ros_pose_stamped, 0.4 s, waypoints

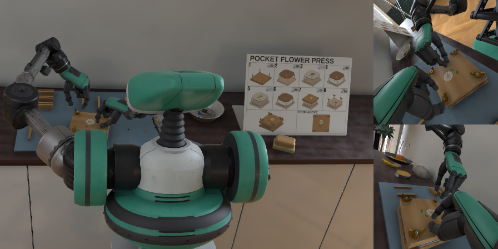R 544 161 70, 9 49 -87, 66 62 42, 0, tips 15 37 123, 16 58 125, 6 44 75, -10 40 66, -22 39 59. L 614 242 98, -1 2 -100, 21 98 2, 16, tips 15 -25 125, 15 -70 126, 6 -43 74, -10 -40 66, -21 -39 59. Base. Camera -918 218 1184, 78 -19 -60, -15 -98 12
right_pose: {position: {x: 0.5437, y: 0.1615, z: 0.0705}, orientation: {x: -0.353, y: -0.899, z: -0.253, w: 0.051}}
right_gripper: {position: 0.0000}
right_thumb: {thumb_x: 0.0155, thumb_y: 0.0366, thumb_z: 0.1233}
right_index: {index_x: 0.0163, index_y: 0.0581, index_z: 0.1252}
right_middle: {middle_x: 0.0062, middle_y: 0.0436, middle_z: 0.0746}
right_ring: {ring_x: -0.0098, ring_y: 0.0404, ring_z: 0.0658}
right_little: {little_x: -0.0215, little_y: 0.0393, little_z: 0.0592}
left_pose: {position: {x: 0.6142, y: 0.2422, z: 0.0982}, orientation: {x: -0.106, y: -0.994, z: -0.010, w: 0.004}}
left_gripper: {position: 0.0163}
left_thumb: {thumb_x: 0.0148, thumb_y: -0.0251, thumb_z: 0.1245}
left_index: {index_x: 0.0153, index_y: -0.0695, index_z: 0.1258}
left_middle: {middle_x: 0.0064, middle_y: -0.0433, middle_z: 0.0740}
left_ring: {ring_x: -0.0097, ring_y: -0.0402, ring_z: 0.0660}
left_little: {little_x: -0.0214, little_y: -0.0392, little_z: 0.0592}
base: {forward: 0.0000, left: 0.0000, turn_left: 0.000}

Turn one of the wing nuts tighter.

right_pose: {position: {x: 0.5449, y: 0.1617, z: 0.0592}, orientation: {x: -0.355, y: -0.900, z: -0.248, w: 0.053}}
right_gripper: {position: 0.0164}
right_thumb: {thumb_x: 0.0098, thumb_y: 0.0196, thumb_z: 0.1264}
right_index: {index_x: 0.0163, index_y: 0.0585, index_z: 0.1253}
right_middle: {middle_x: 0.0062, middle_y: 0.0436, middle_z: 0.0743}
right_ring: {ring_x: -0.0097, ring_y: 0.0404, ring_z: 0.0656}
right_little: {little_x: -0.0213, little_y: 0.0393, little_z: 0.0592}
left_pose: {position: {x: 0.6141, y: 0.2425, z: 0.0982}, orientation: {x: 0.018, y: -1.000, z: -0.006, w: 0.004}}
left_gripper: {position: 0.0169}
left_thumb: {thumb_x: 0.0149, thumb_y: -0.0242, thumb_z: 0.1248}
left_index: {index_x: 0.0151, index_y: -0.0696, index_z: 0.1256}
left_middle: {middle_x: 0.0063, middle_y: -0.0434, middle_z: 0.0739}
left_ring: {ring_x: -0.0097, ring_y: -0.0402, ring_z: 0.0662}
left_little: {little_x: -0.0207, little_y: -0.0393, little_z: 0.0586}
base: {forward: 0.0000, left: 0.0001, turn_left: 0.000}
